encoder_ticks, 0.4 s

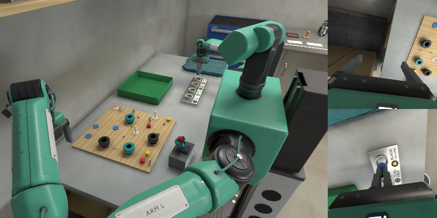R joints 95 105 -94 92 -92 91 -99, 344 -743 104, -1 0 -100, -100 6 1, 7. L joints 105 57 -85 99 -79 106 -136, 570 339 279, 1 0 -100, 0 -100 0, 110. Torso joints 538. Camera 118 619 767, 27 -75 -60, -94 -35 2
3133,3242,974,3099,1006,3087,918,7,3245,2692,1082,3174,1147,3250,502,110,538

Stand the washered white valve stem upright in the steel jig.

3102,3236,931,3091,1012,3013,917,0,3245,2693,1082,3174,1147,3250,502,110,538
